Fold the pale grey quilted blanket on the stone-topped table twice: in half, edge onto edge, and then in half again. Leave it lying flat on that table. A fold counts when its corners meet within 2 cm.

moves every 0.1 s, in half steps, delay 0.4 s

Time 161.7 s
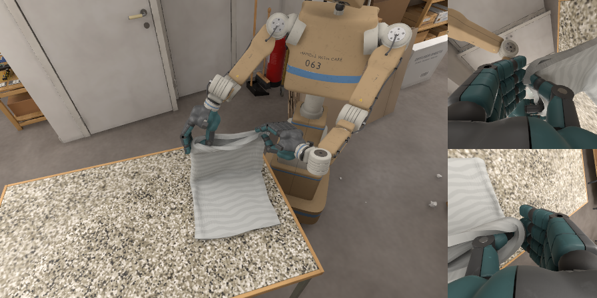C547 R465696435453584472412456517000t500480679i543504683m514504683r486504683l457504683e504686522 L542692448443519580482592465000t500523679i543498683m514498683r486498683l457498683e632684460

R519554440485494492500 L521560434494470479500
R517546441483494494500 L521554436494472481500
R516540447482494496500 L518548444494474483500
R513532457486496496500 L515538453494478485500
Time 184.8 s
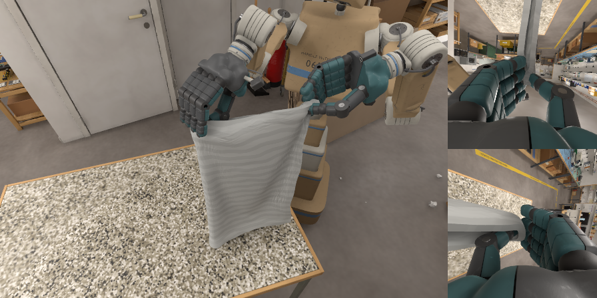C547 R484609373444563446439425474000t500482681i543507684m514507684r486507684l457507684e528622471 L556606387409540486520510403001t500524679i543497683m514497683r486497683l457497683e651647429

R494496503
hold
R499496506
Lt500496499
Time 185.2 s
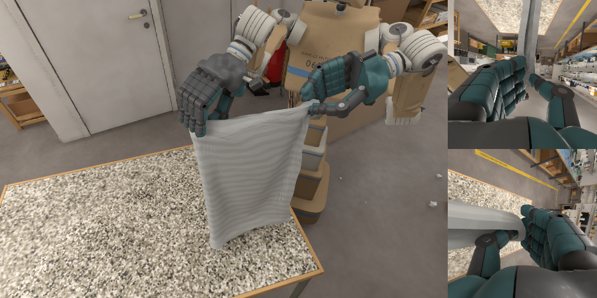C547 R483609373445563446439425474000t500482681i543507684m514507684r486507684l457507684e527621472 L556606387409540486520510403001t500524679i543497683m514497683r486497683l457497683e651647429

R502496504 Lt500495498i500502499m500502499r500502499l500502499
Lt500494498i500503499m500503499r500503499l500503499
Lt500493498
Lt500492498i500504499m500504499r500504499l500504499
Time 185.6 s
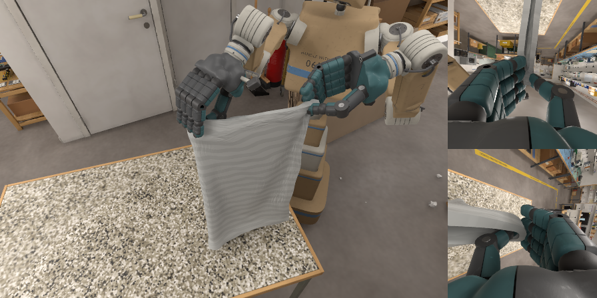C547 R482609373445563446439425474000t500482681i543507684m514507684r486507684l457507684e527621472 L556606387409540486520510403001t500524679i543497683m514497683r486497683l457497683e651647429

Lt500491497
hold
hold
hold
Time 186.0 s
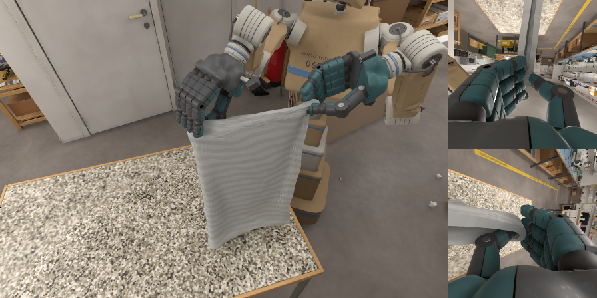C547 R482609373445563446439425474000t500482681i543507684m514507684r486507684l457507684e527621472 L556606387409540486520510403000t500524679i543498683m514498683r486498683l457498683e651647429

hold
hold
hold
hold
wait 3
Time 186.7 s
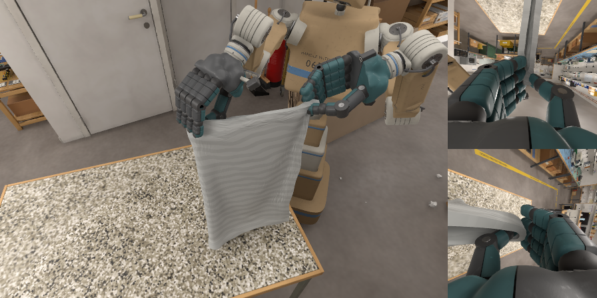C547 R482609373445563446439425474000t500482681i543507684m514507684r486507684l457507684e527621472 L556606387409540486520510403000t500524680i543498683m514498683r486498683l457498683e651647429

hold
hold
hold
hold
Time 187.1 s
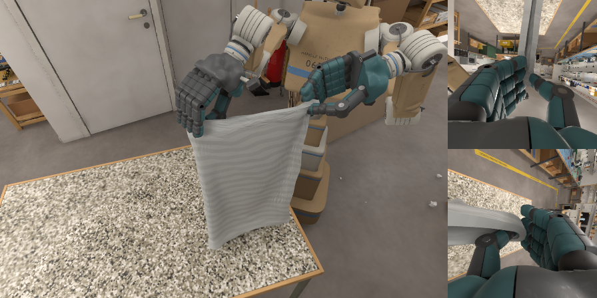C547 R482609373445563446439425474000t500482681i543507684m514507684r486507684l457507684e527621472 L556606387409540486520510403000t500524680i543498683m514498683r486498683l457498683e651647429

hold
hold
hold
hold
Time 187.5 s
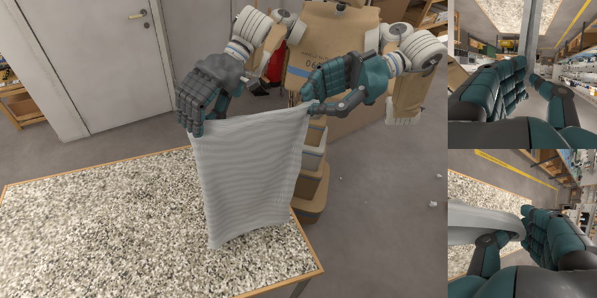C547 R482609373445563446439425474000t500482681i543507684m514507684r486507684l457507684e527621472 L556606387409540486520510403000t500524680i543498683m514498683r486498683l457498683e651647429

hold
R496512504496498500500 L496510502504500498500
R488528503492494497500 L490528501509502495500
R481544512491492493500 L489544509511506491500t500494498i500502499m500502499r500502499l500502499
R483550528491492491500 L491550525513510489500t500493498
R484556555497496490500 L490552551515518488500t500492497i500503498m500503498r500503498l500503498
R482554574503500490500 L488552573518526486500t500491497
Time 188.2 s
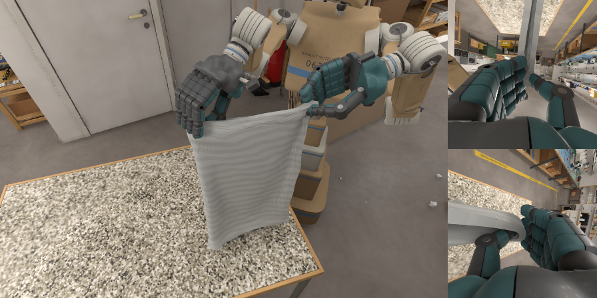C547 R481612373446563444439425474000t500482681i543507684m514507684r486507684l457507684e524625473 L555609387410542488519513403000t500524680i543498683m514498683r486498683l457498683e650647429

R483554583507502491500 L487554579520528486500
R485556583509504493500 L487556579520528486500
R485558579509504495500 L490558575521528488500
R485560577509502495500 L490558573523530491500
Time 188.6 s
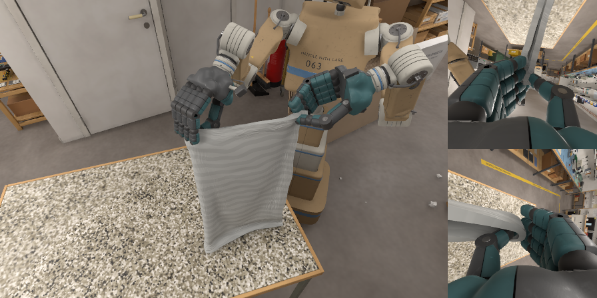C547 R476625383452564440435428474000t500482681i543507684m514507684r486507684l457507684e514641480 L552621397414550505508523403000t500523679i543498683m514498683r486498683l457498683e646651432

R488560575510502497500 L488558573523528491500
R488556575510502499500 L488556573523528493500
R490552575510502501500 L490554571525526495500
R490548573510502503500 L490550569527526495500
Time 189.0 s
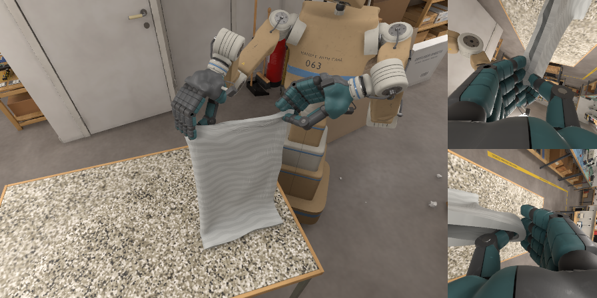C547 R472638400454569444432432472000t500481681i543507684m514507684r486507684l457507684e505654492 L548635414422555531491539408000t500523679i543497683m514497683r486497683l457497683e640657436

R490544569510500503500 L490544567528524497500
R491542565510500503500 L491544563530522499500
R491550561512500501500 L492552557530520497500
R494560554516500500500 L494564550533516496500
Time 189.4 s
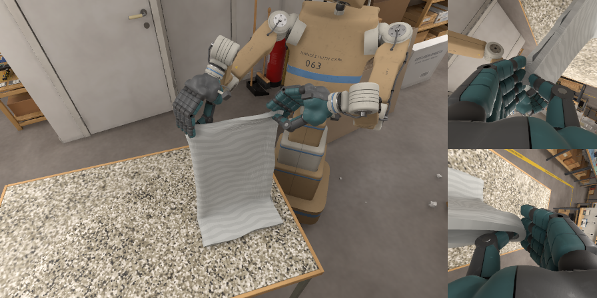C547 R469651416452572449433433469000t500481681i543507684m514507684r486507684l457507684e499664504 L545647430433550555476555420000t500523679i543497683m514497683r486497683l457497683e634664443

R495574544519500496500 L496580540533510492500
R496586536519500492500 L498590532533504490500
R499594530519498490500 L501596526532500487500
R501594524519496490500 L504598521528496485500
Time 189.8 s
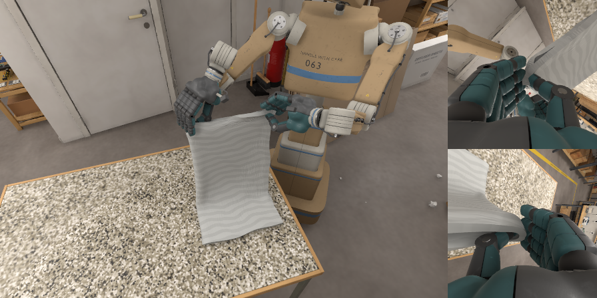C547 R467662429451575455434435463000t500481681i543507684m514507684r486507684l457507684e495671517 L542660443444535575466573440000t500523679i543497683m514497683r486497683l457497683e630672450

R505592509515494492500 L505596507522490482500
R507592495511490491500 L509594491516484482500
R510592485509488491500 L514594479508480479500
R510588479507488491500 L515592474505478476500
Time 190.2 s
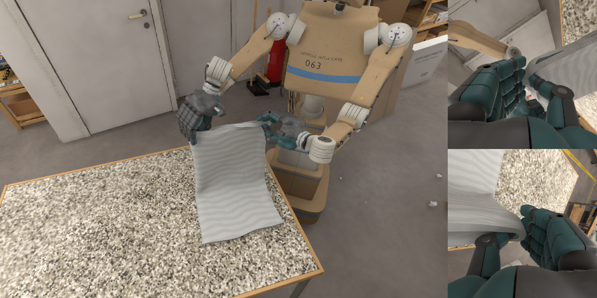C547 R466681435456583464431444454000t500481681i543506684m514507684r486507684l457506684e496676522 L541678448447522582472586458000t500523679i543497683m514497683r486497683l457497683e630678456

R514582467503486494500 L514584461503478476500
R517572454498482496500l500494498 L518576450499476476500
R521564442494480499500 L521568438494472477500
R523556436490480501500 L521562434494470479500
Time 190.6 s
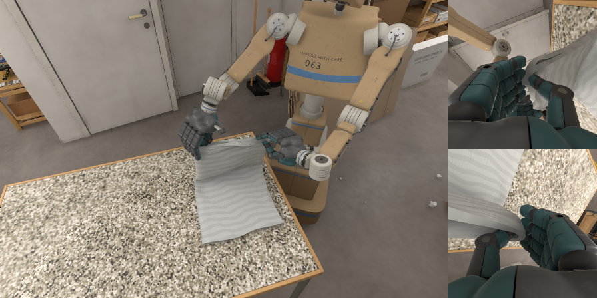C547 R467702433465588469431453444000t500481681i543506684m514506684r486506684l457506684e501684524 L543700446440521577489593466000t500523679i543497683m514497683r486497683l457497683e633685460

R523550440490482503500 L521554436494472481500
R520542446489484505500 L518546444494474483500
R517534456491488505500 L515536453494478485500
R514524465491490505500 L512528465495482489500
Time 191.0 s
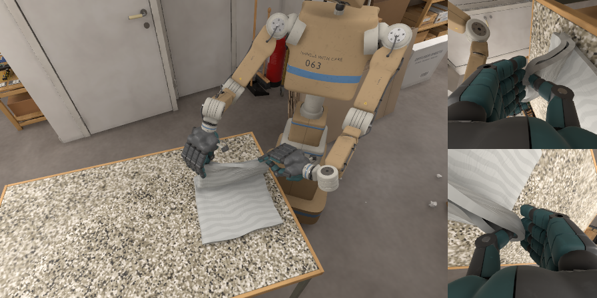C547 R471721420473589463439454435000t500481681i543506684m514506684r486506684l457506684e510690520 L546719431430534563515593466000t500523679i543498683m514498683r486497683l457498683e640687458

R509514475494492503500 L509518477497488494500
R508508487496496502500 L508510487496492496500
R505500494 L505502494t500494498i500503499m500503499r500503499l500503499
R502496500 L504498500500498498500t500497500i500502500m500502500r500502500l500502500
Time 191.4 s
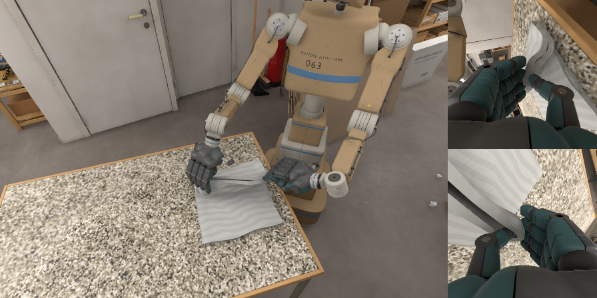C547 R474729410474586456446449433000t500481681i543506684m514506684r486506684l457506684e515692517 L548728421425543551529590466000t500523679i543498683m514498683r486498683l457498683e643688457

Lt500498500i500501500m500501500r500501500l500501500
L504494504
hold
hold
